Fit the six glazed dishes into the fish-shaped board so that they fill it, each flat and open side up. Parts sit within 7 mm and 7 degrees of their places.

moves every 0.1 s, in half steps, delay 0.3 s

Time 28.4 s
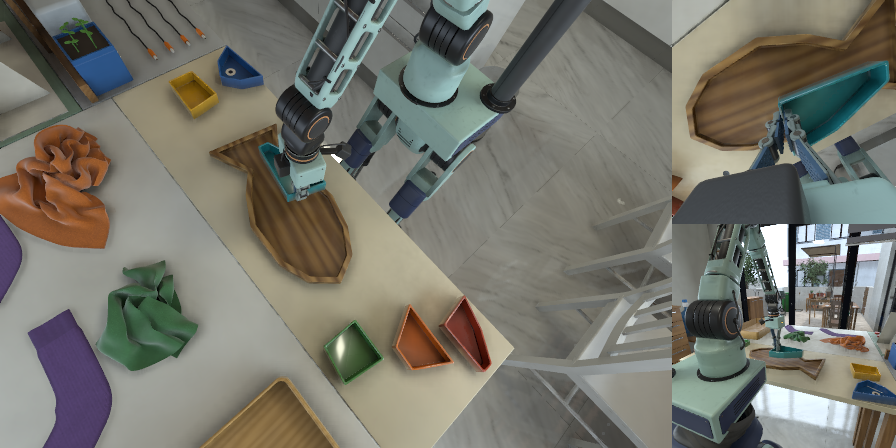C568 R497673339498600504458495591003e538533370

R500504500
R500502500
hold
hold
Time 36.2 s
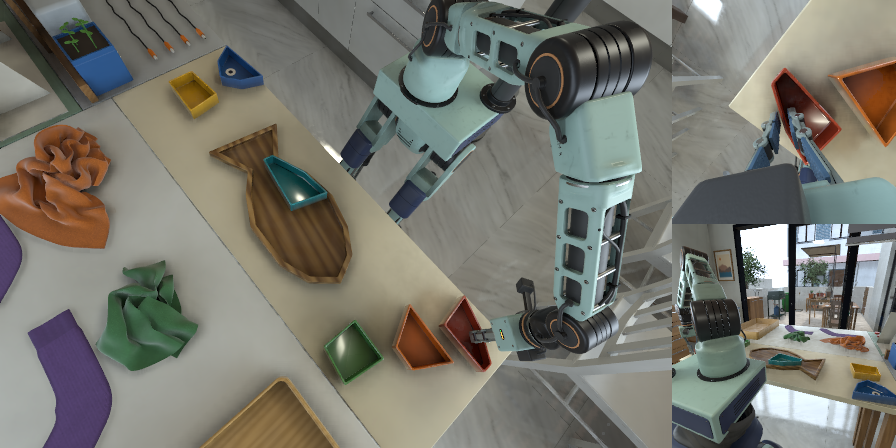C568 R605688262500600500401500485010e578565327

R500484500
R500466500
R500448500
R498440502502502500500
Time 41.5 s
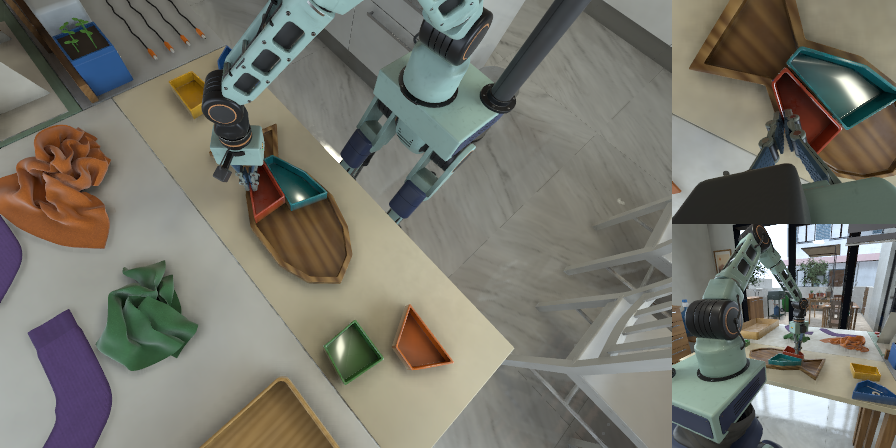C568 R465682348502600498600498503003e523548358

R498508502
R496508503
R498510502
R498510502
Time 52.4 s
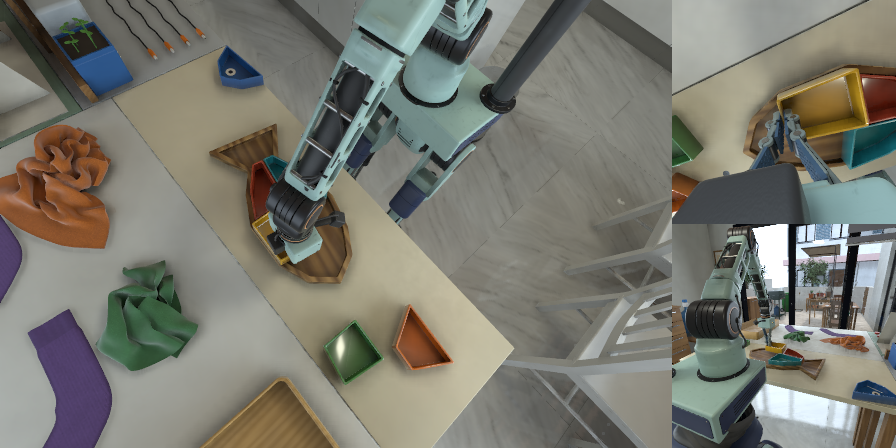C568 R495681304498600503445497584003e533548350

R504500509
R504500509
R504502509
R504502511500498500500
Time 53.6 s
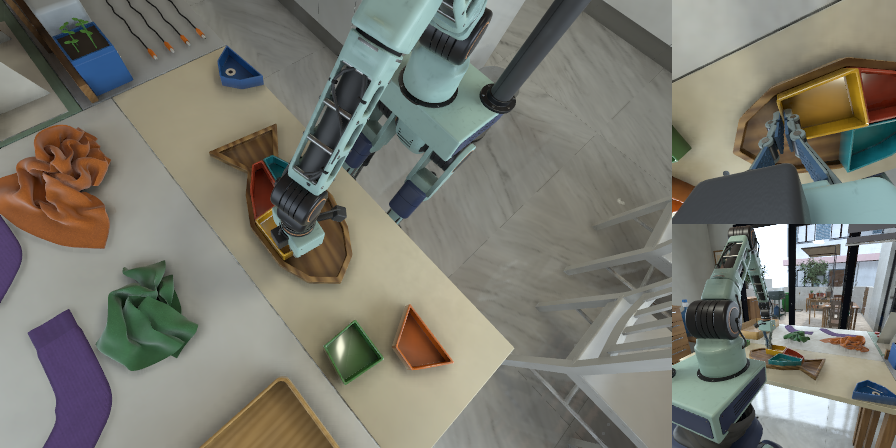C568 R496685308498600502445497583003e532548351

R500498500
hold
hold
hold
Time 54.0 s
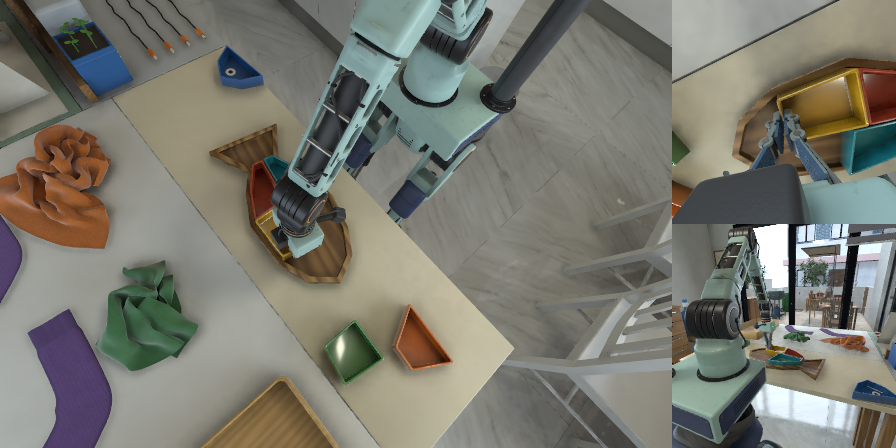C568 R496686308498600502445497584003e532549350

hold
hold
R500500500500500500524
hold
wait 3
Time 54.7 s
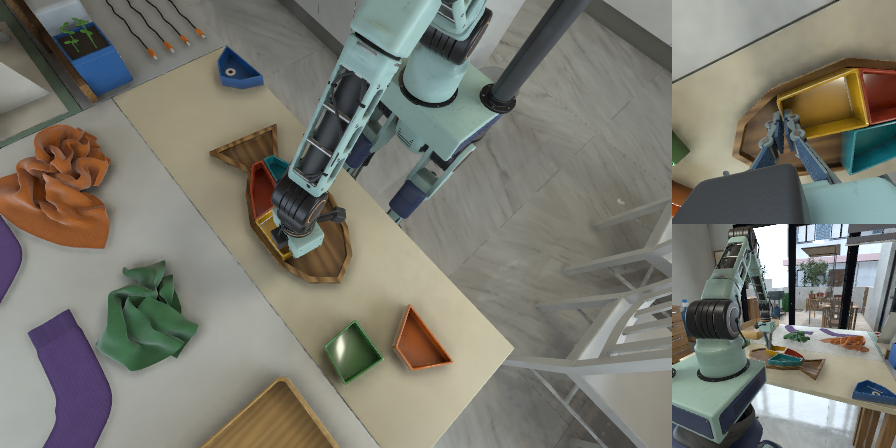C568 R496686308498600502445497584003e532548350

hold
hold
hold
hold
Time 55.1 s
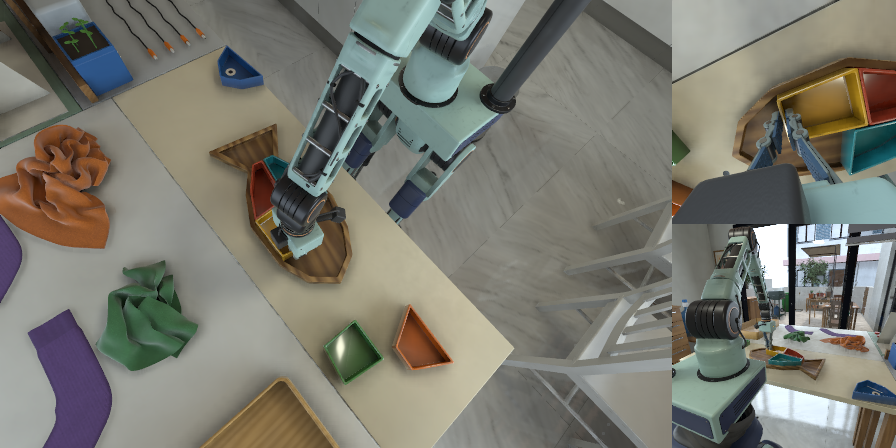C568 R496686308498600502445497584014e532548351

hold
R500496500
R500486500
R500474500
R500464500
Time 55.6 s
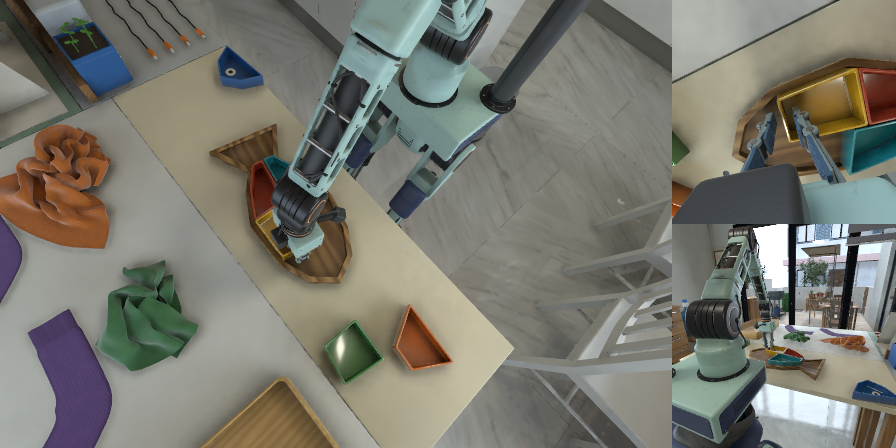C568 R496686308497600502445497584030e532548350

R501462496500496500500
R505464483500488500500
R511470470502478498500
R516480452500468498500
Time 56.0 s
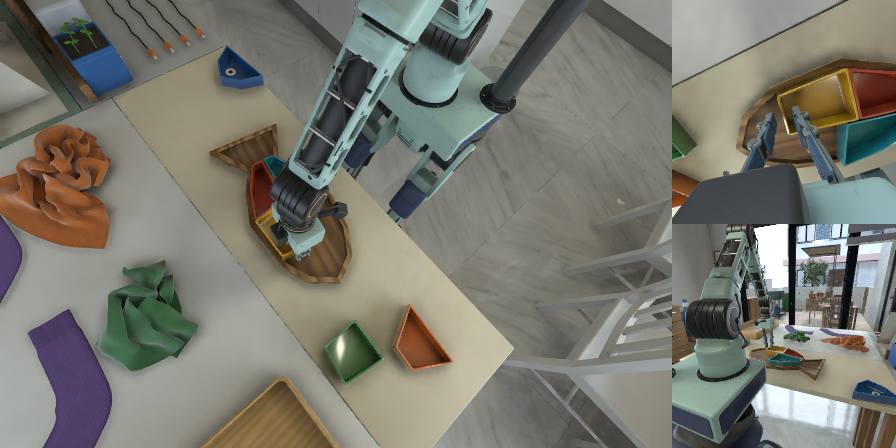C568 R496679308497600502445497584030e534545353

R522488439500458500500
R528496428500448500500
R531500421500444498500
R528502420500444498500
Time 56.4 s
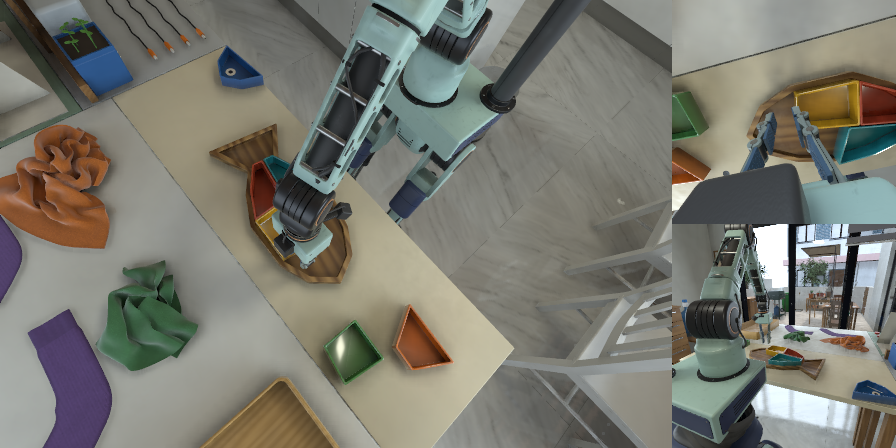C568 R499674300498600501430497571030e535544353

R530500419500442498500
R530500419500442498500
R528500420498444498500
R528502420498442498500
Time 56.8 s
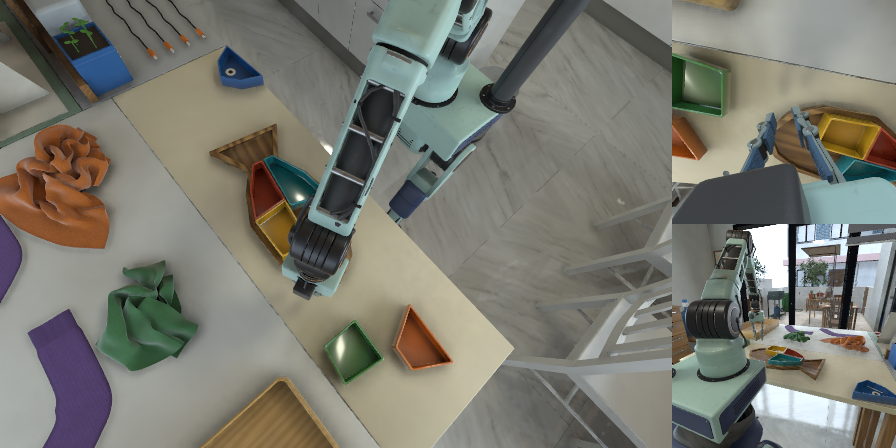C568 R506673282498600501406498535030e535550347

R530502419500442500500
R531502421500444500500
R529504424500446498500
R523510437500454498500
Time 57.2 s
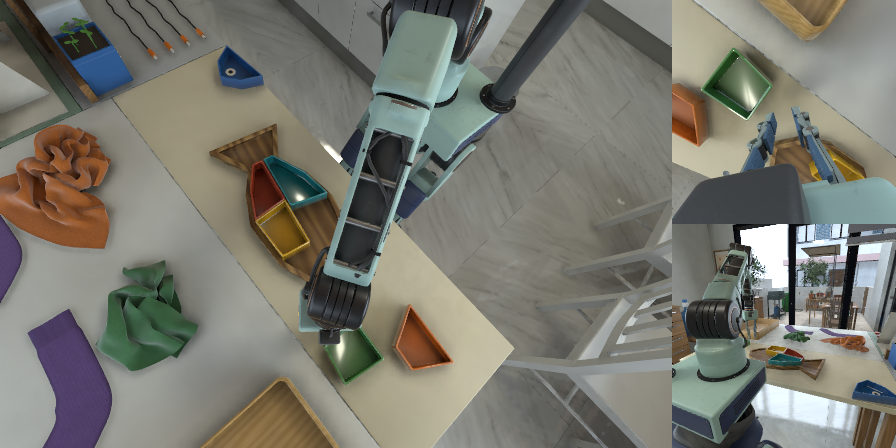C568 R512673264499600500400499491030e533559339

R518518452498466500500
R512522467498478500500
R507520482498488500500
hold
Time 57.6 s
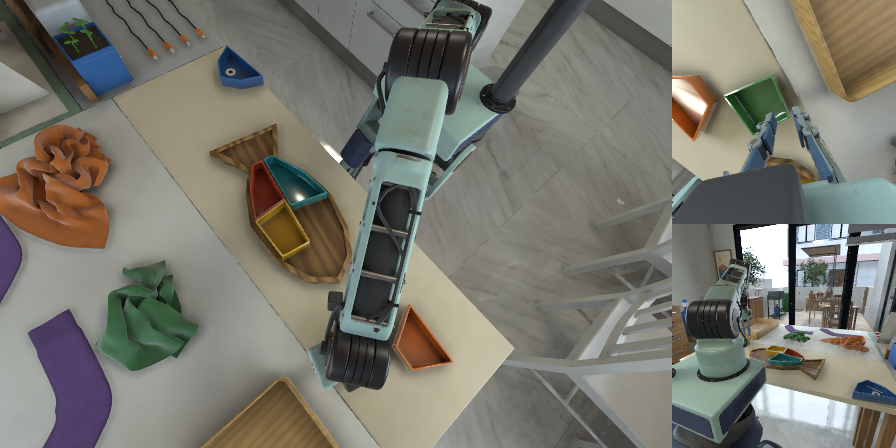C568 R518675249500600500411500455030e535573330

R502504498
hold
hold
hold
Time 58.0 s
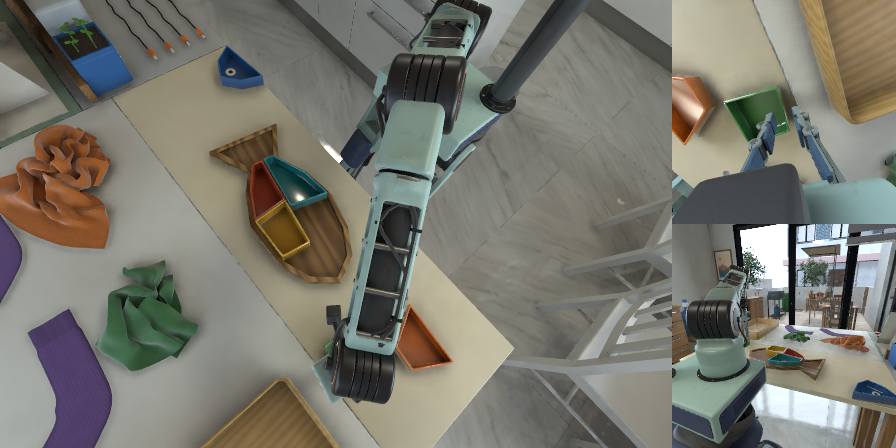C568 R519678246500600500415500447030e536579327

R500514500
R500528498
R500538498
R500540500
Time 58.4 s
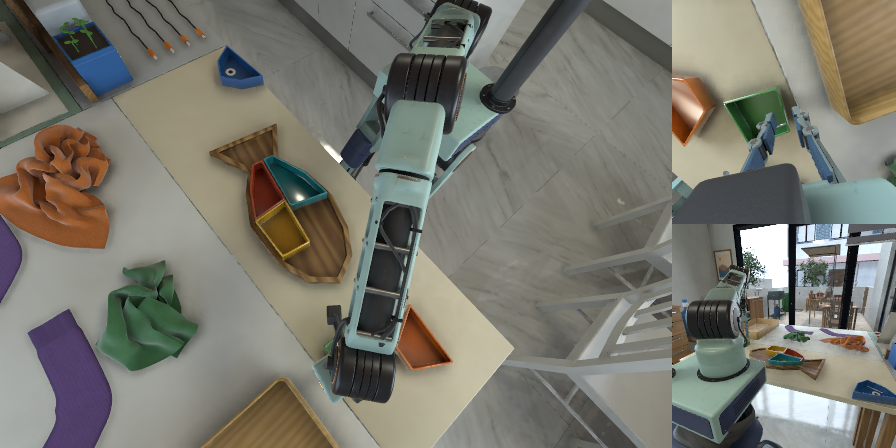C568 R519678246500600499415499448030e536579327

R500530500500500500500
R500518500
R500508500
R500502500
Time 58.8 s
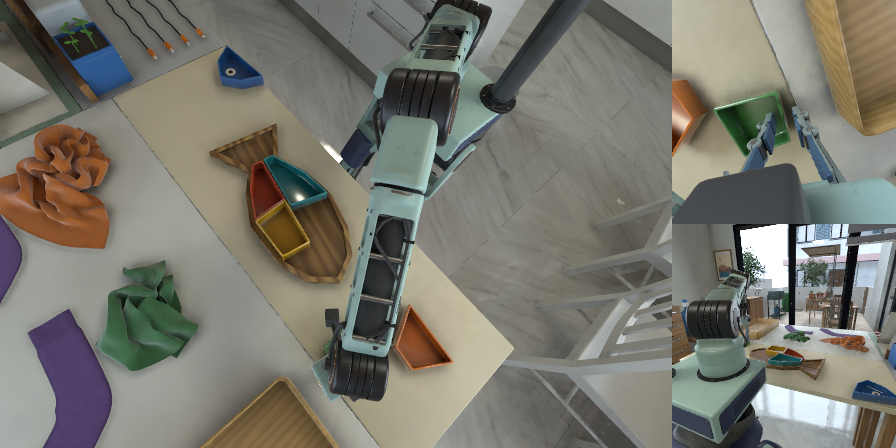C568 R519686246500600500415500448030e535583326

hold
hold
R500500500500500500470
hold
hold
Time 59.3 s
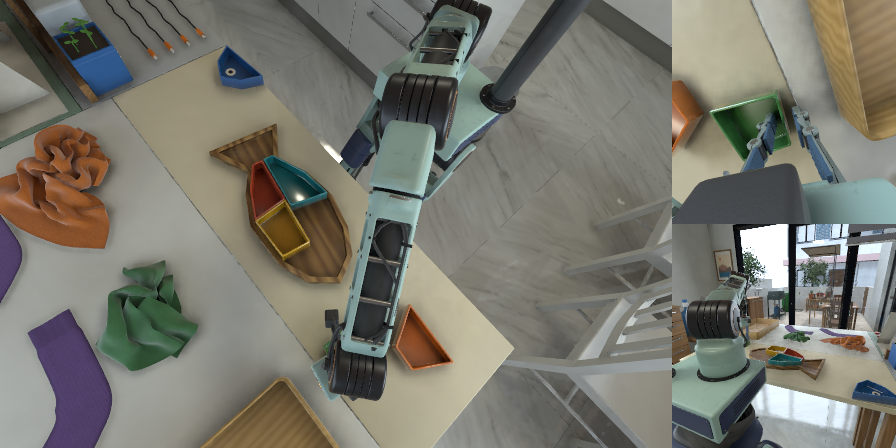C568 R519688246500600500415500448030e535585325

hold
hold
hold
R500490500
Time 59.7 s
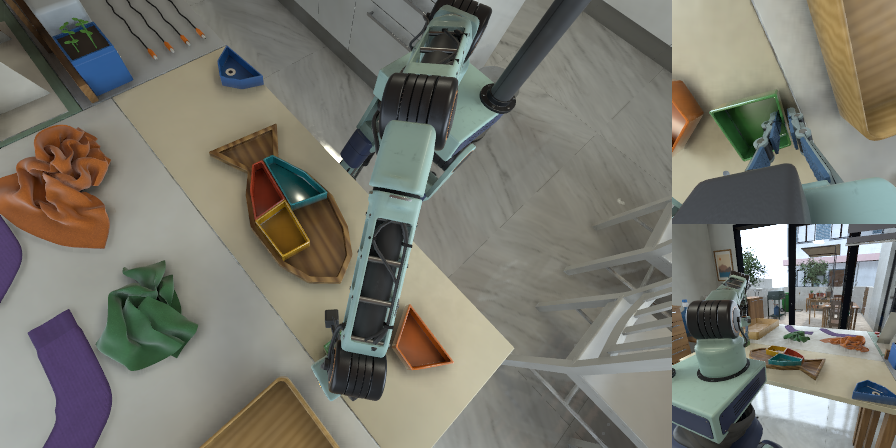C568 R519688246500600500415500448008e535585325

R500476500
R500458500
R500442500
R501440506502506498500
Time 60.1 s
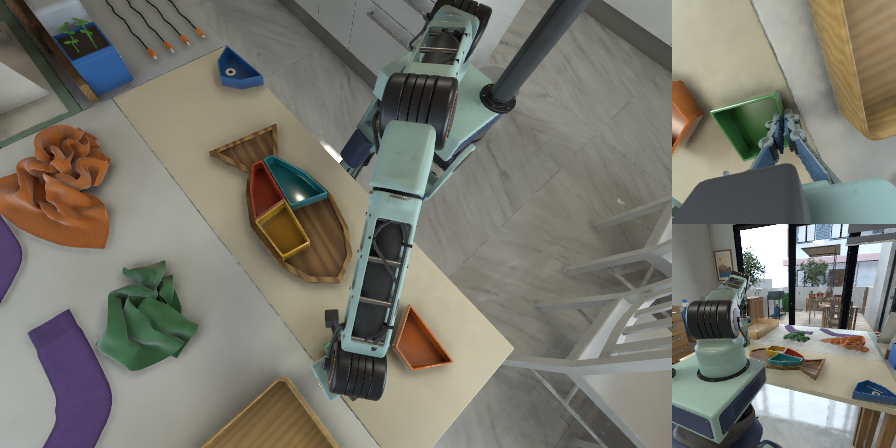C568 R520687246500600500415500448003e535584325

R500448514502514498500
R500460524500524500500
R500472535500536500500
R500484545502548500500
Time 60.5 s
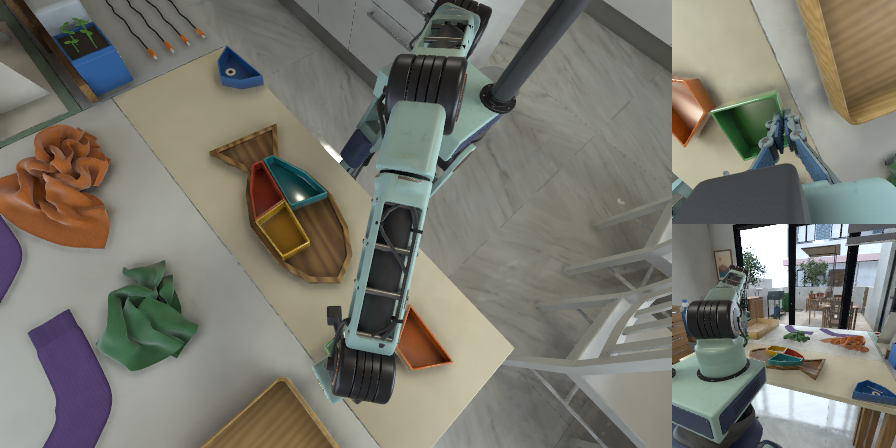C568 R520677246500600500414500449003e536578328

R501492553502556498500
R502496557502558498500
R502496557500560498500
R502498557502560500500
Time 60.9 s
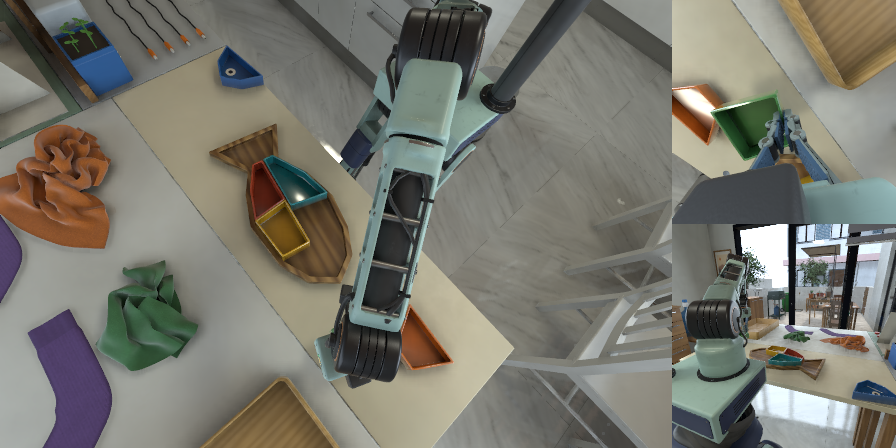C568 R520670253500600500403500474003e536567333

R502498559502560500500
R502498559502560498500
R502498559500560498500
R502498557500560500500
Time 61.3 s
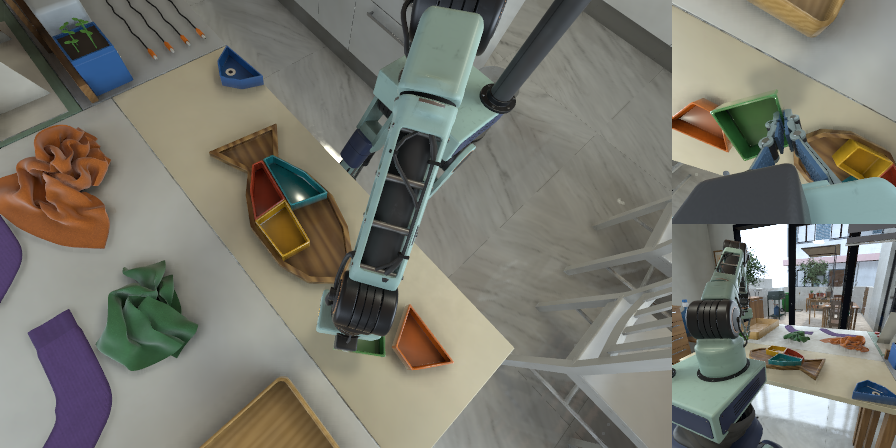C568 R520670266500600499402501519003e539556339

R504498556502560500500
R502498557502560498500
R500498557500560498500
R502498557500560500500
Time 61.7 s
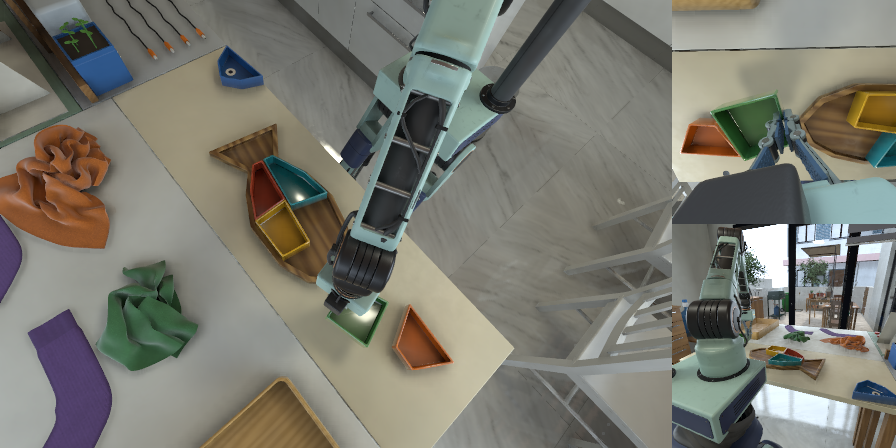C568 R520670279501600499421501562003e543547345

R504498556500560500500
R504498556500560500500
R502498557500558500500
R502498557500558500500
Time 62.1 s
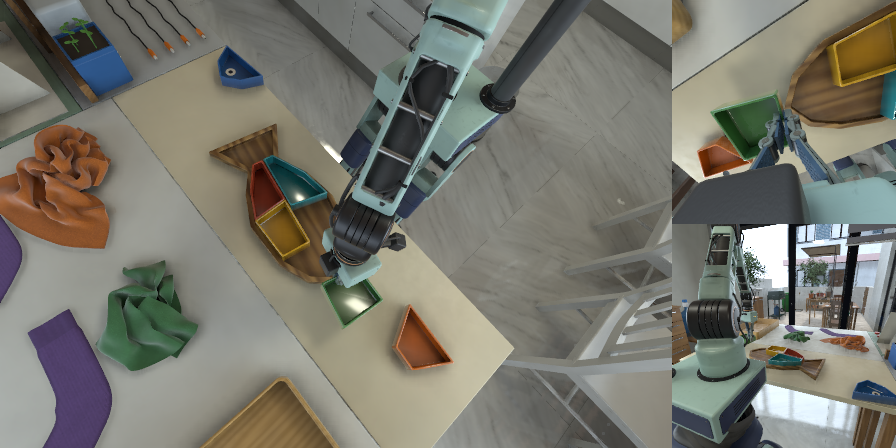C568 R521670291501600498458502591003e547541351

R502498557500560498500
R502498557500560500500
R502498557500560500500
R502498557500560500500
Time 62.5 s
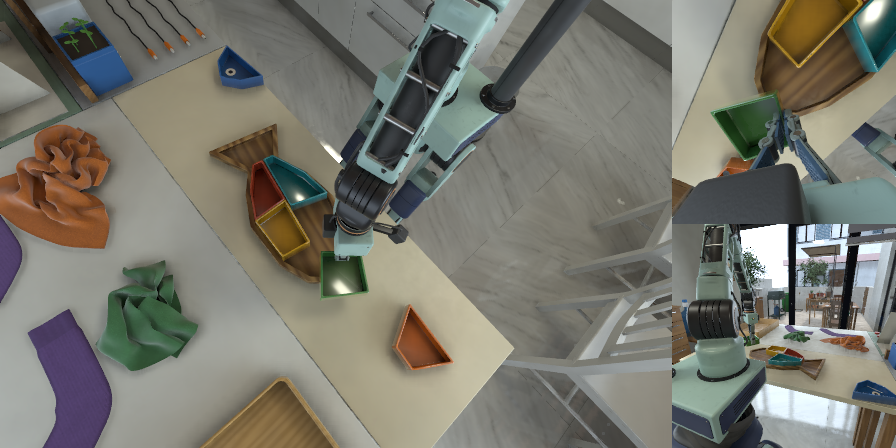C568 R521670304500600498502502600003e552536356

R502498557500560500500
R502500557500560500500
R502500557500560502500
R503502552500554502500
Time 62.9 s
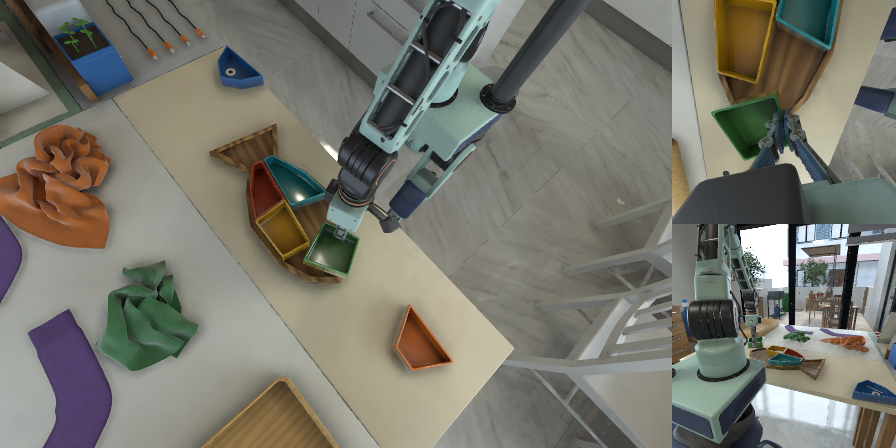C568 R521670316499600498548502588003e556532361

R504508544500544500500
R501514530500532500500
R499516518500520502500
R500526510500512502500
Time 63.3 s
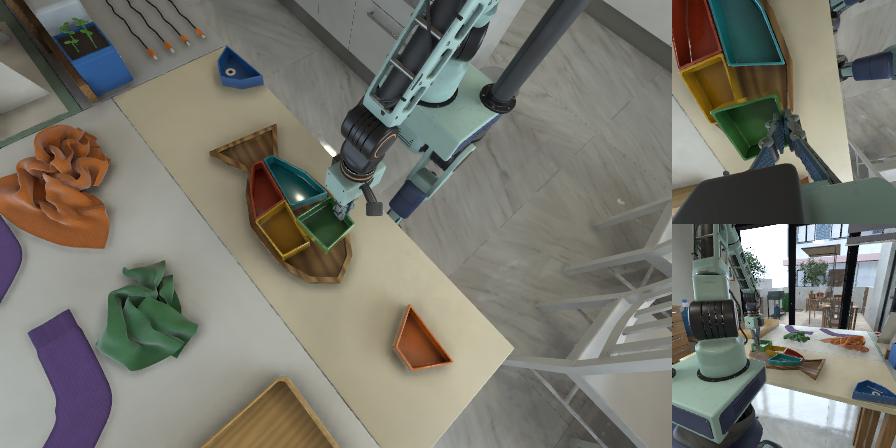C568 R522670329498600498581503558003e559529366

R501538504
R500538502
R500524500
R500508500
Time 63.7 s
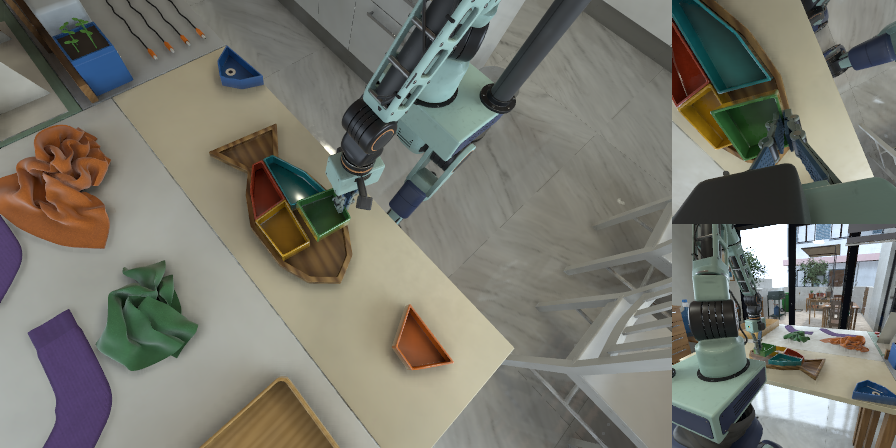C568 R522675334497600499590503543003e558530364

R500502500
hold
hold
hold
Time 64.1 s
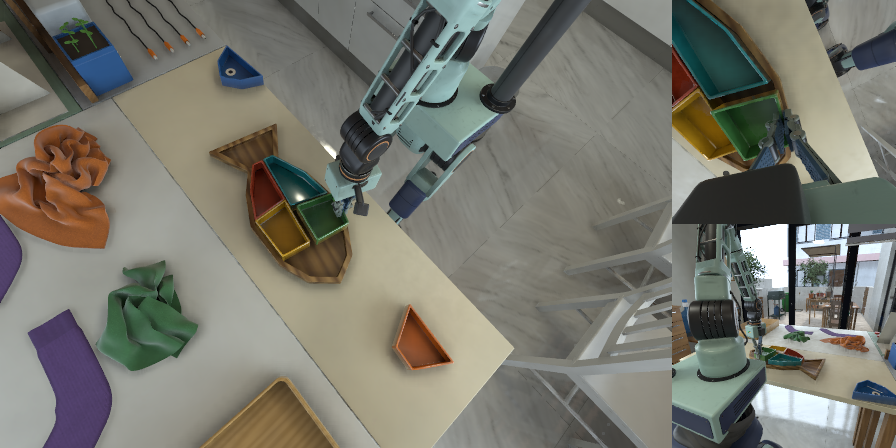C568 R522681334497600499591503542003e555533359

R498500500
R494502501
R491502504498500500500
R489502504
R489502506
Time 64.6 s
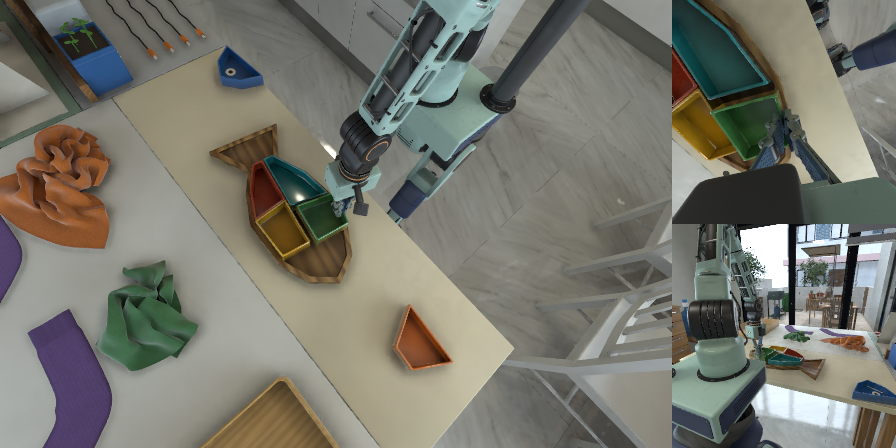C568 R522681334497600499591503542003e555533359

R491504504500500498500
R494506503
R496508503
R500508500498500502500
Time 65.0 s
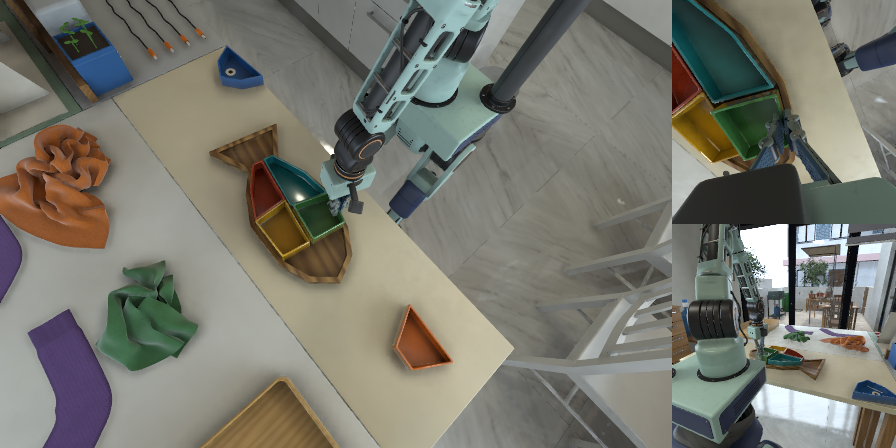C568 R519682335498600498591503542003e552533360

R502510500
R500510502
R500510502
R500510502
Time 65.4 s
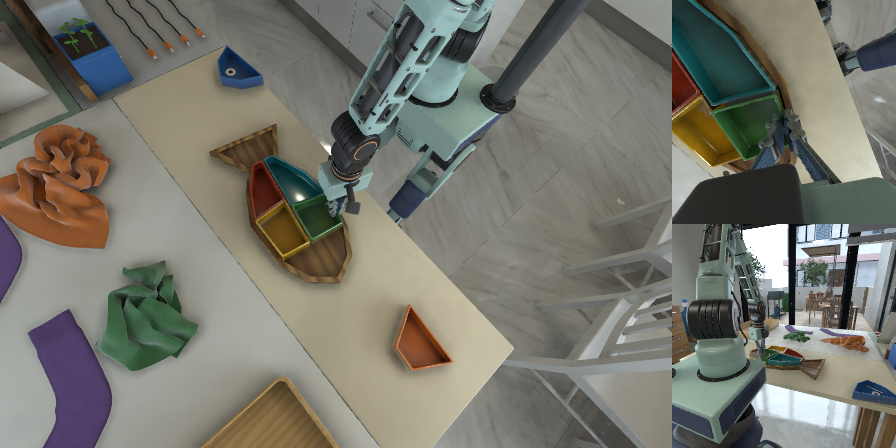C568 R519684335498600497591503542003e550535359

R500510500
R500498500
hold
hold
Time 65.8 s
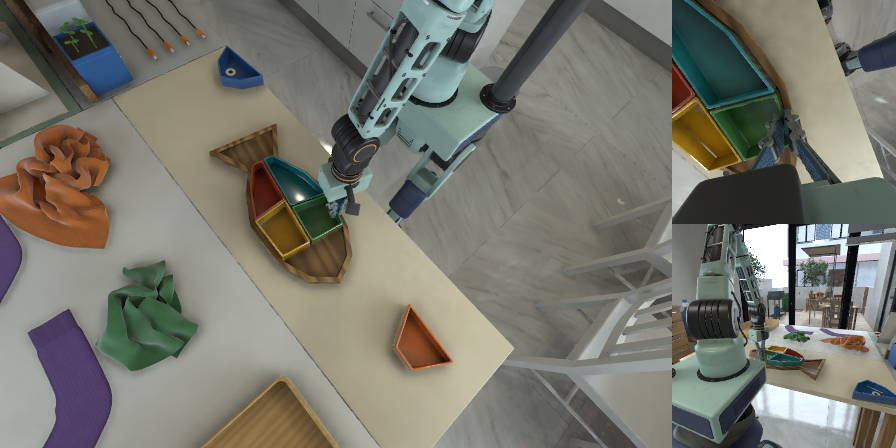C568 R519686335498600497590503542003e548536358

hold
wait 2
R500500500500500500524
hold
R500500500
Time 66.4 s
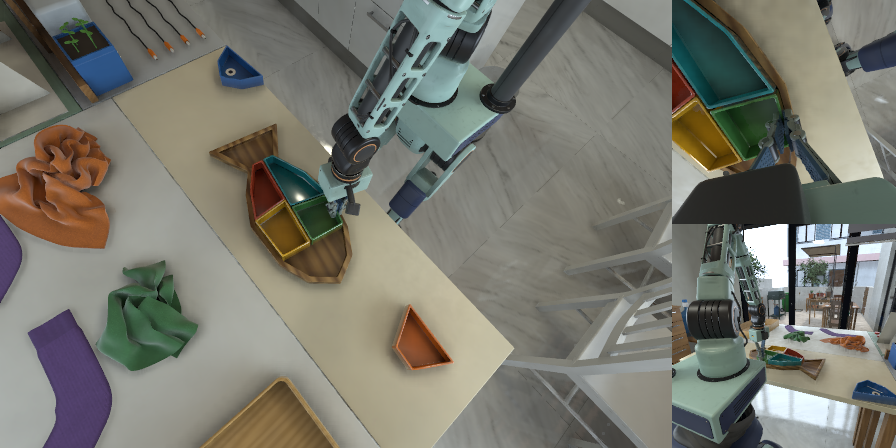C568 R519686335498600497590503542003e548536358

hold
hold
hold
hold
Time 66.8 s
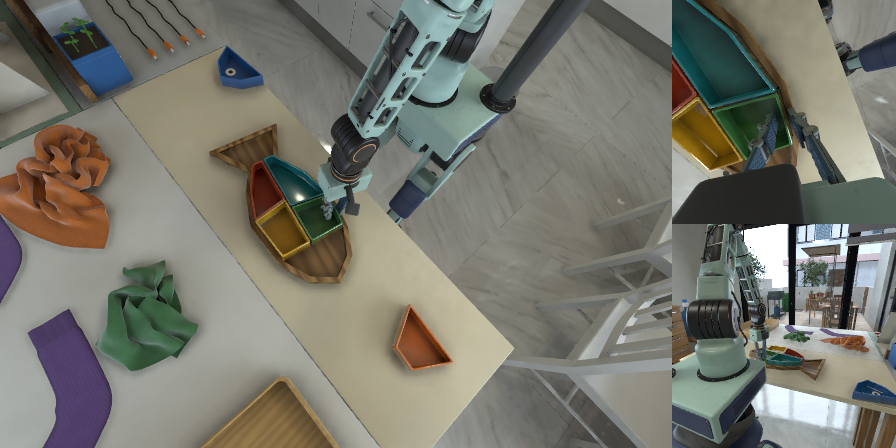C568 R518686335498600497590503542028e549536358

R500492500
R500480500
R500466500
R502460498
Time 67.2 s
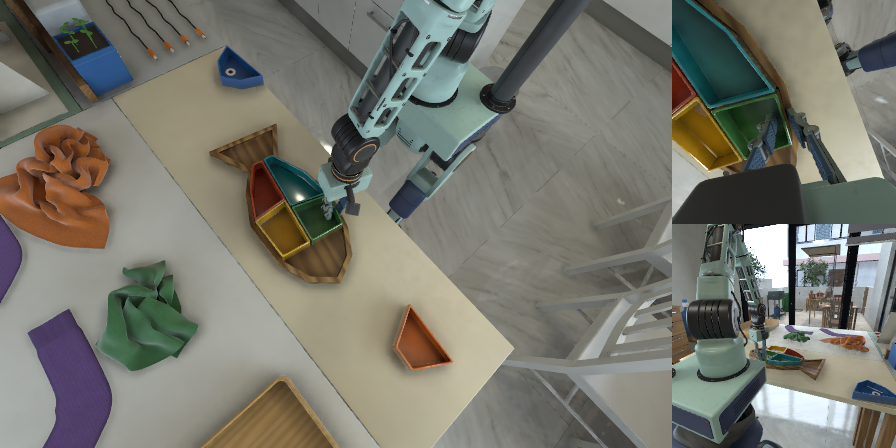C568 R519686335498600498590503543029e549536358

R510462486
R519468472502498500500
R534476451502496500500
R547484435500494500500
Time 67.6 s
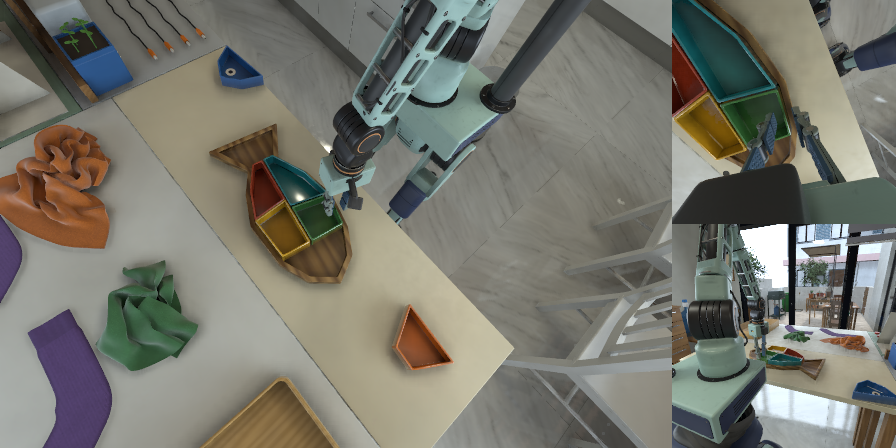C568 R519678335498600497591503542030e553532362

R559492420500494500500
R567498411502494498500
R570500404502492498500
R572500402500492500500
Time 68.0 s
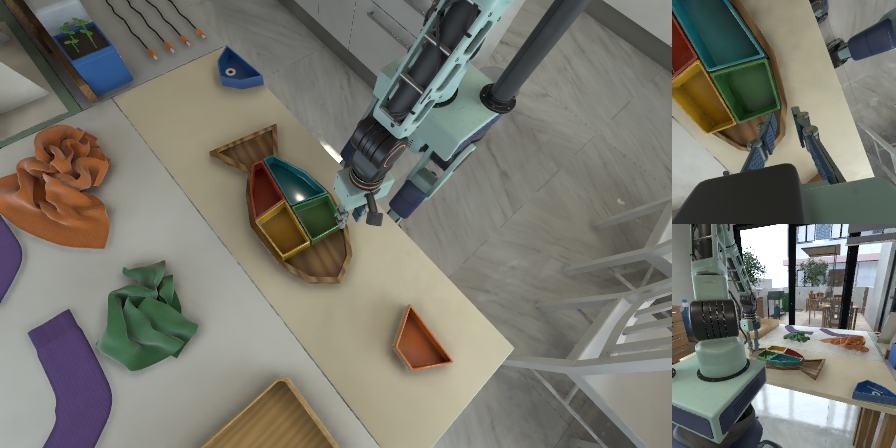C568 R528673323498600498589503545030e561531362

R574500404498492500500
R572500404498492498500
R570500404500494498500
R570500404500494498500
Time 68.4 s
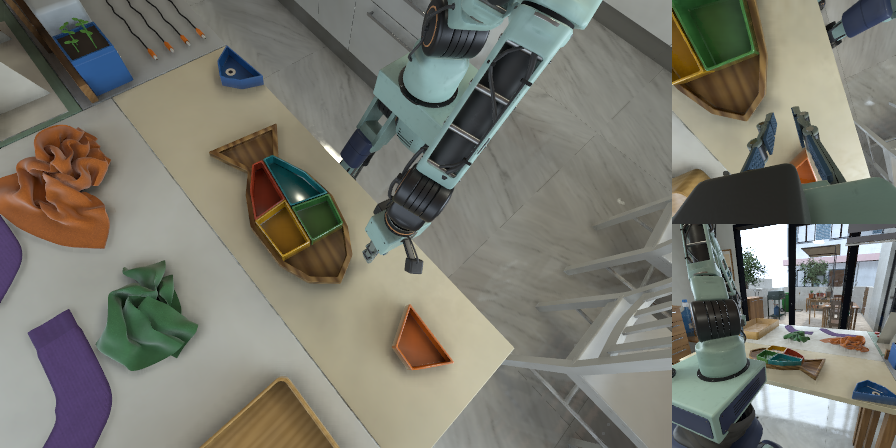C568 R544673302499600499586502550030e570535353

R570500404500492500500
R571502406500492500500
R561508420498494498500
R549516434498494498500
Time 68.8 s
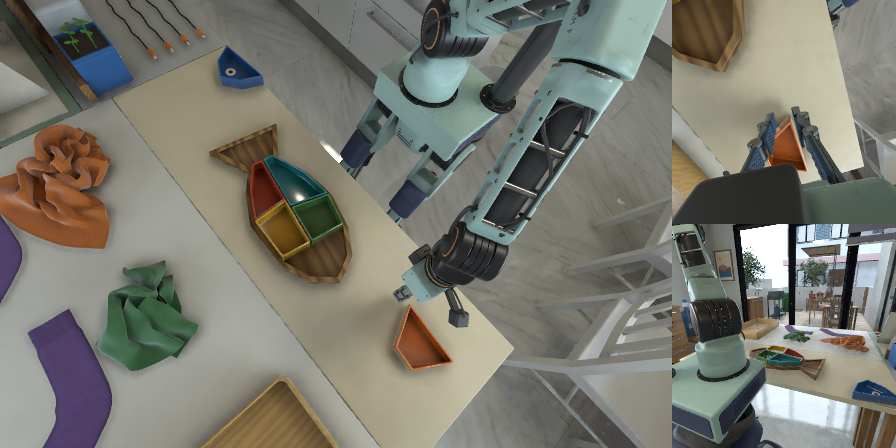C568 R560673281500600500584500555030e579543344

R533520456
R520522474
R506514489
R501506496
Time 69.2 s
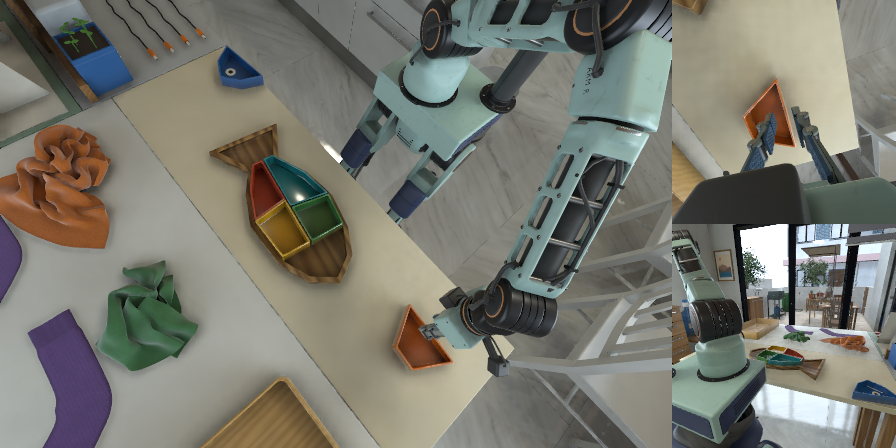C568 R573675265500600501581500559030e585554335

hold
R498502500
hold
hold
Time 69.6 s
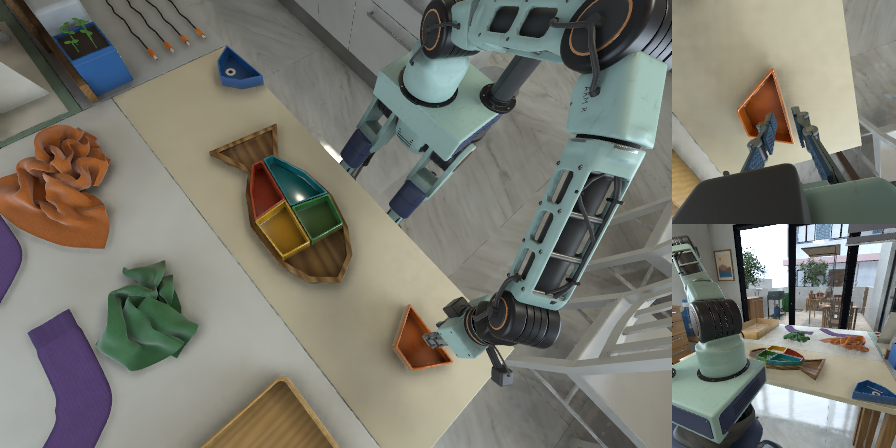C568 R574678262500600500581500559030e586557333

hold
R502514502
R504528501
R502540502502498500500
R500540500
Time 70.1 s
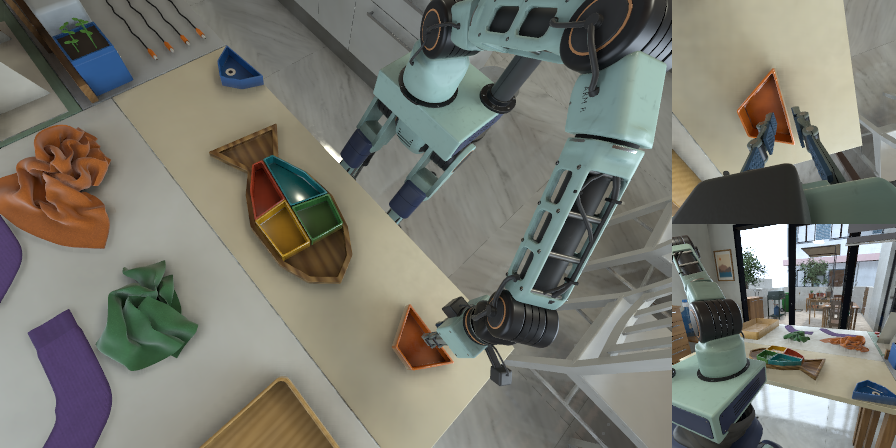C568 R574678262500600500581500559030e586557333

R500530500
R502518500
R500508500
hold
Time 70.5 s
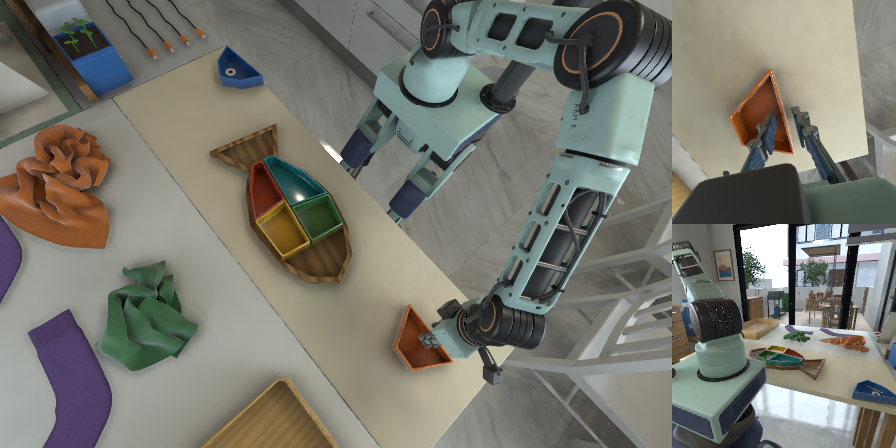C568 R574686263500600501580499559030e586562330

hold
hold
R500500500500500500470
hold
